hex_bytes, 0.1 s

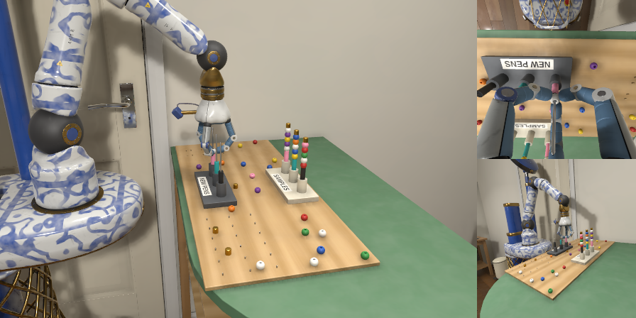R -64 359 937, 0 100 -1, 28 1 96, 12, tips 0 -16 133, 11 6 133, -12 6 133. Base. Camera 446, 0 37 93, 100 -1 0

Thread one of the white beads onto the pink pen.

8008007F4800800800E348007F38008138118037EB811804800800800
